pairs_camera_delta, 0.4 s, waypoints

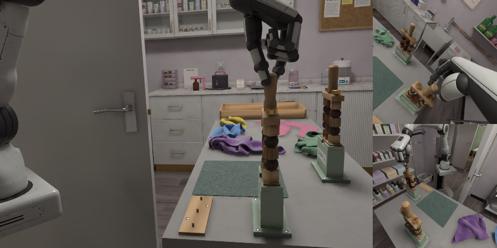R 184 -106 694, 4 98 20, 100 -5 3, 0, tips 3 54 176, 38 79 178, 9 63 99, -14 59 88, -31 58 79. Base. Camera 1187, -5 -98 -20

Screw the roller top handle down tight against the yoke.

position x=+0 y=+0 z=+0 rotation rx=+0.0 ry=+0.0 rz=-0.1 thumb thumb_x=+13 thumb_y=+3 thumb_z=-1 index index_x=-8 index_y=-5 index_z=-3 middle middle_x=+0 middle_y=+0 middle_z=-1 ring ring_x=+0 ring_y=+0 ring_z=+0 little little_x=+0 little_y=+0 little_z=-1
